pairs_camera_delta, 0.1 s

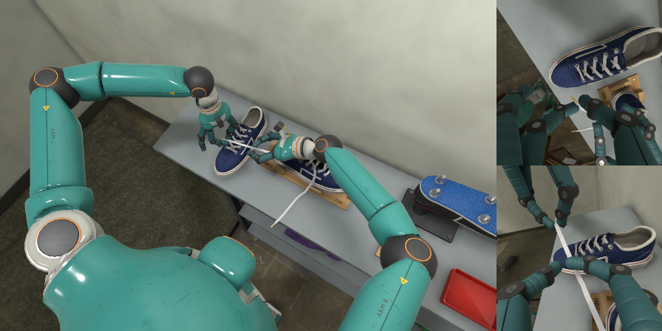R 26 -59 890, -72 -8 69, 52 -71 47, 30, tips 0 -32 145, 12 -8 133, -12 37 146. L -68 -83 882, 20 46 86, 85 -51 8, 30, tips 0 8 145, 12 -72 146, -12 -7 145. Base. Camera 1693, -10 -42 -90

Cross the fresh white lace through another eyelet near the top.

R: position x=-1 y=-3 z=+14 rotation rx=+0.6 ry=+0.7 rz=+0.1 thumb thumb_x=+0 thumb_y=+0 thumb_z=+0 index index_x=+0 index_y=+0 index_z=+0 middle middle_x=+0 middle_y=+1 middle_z=+0 | L: position x=+0 y=+0 z=+0 grip=-1 thumb thumb_x=+0 thumb_y=+0 thumb_z=+0 index index_x=+0 index_y=+0 index_z=+0 middle middle_x=+0 middle_y=+0 middle_z=+0 | base forward=+0 left=+0 turn_left=+0.0
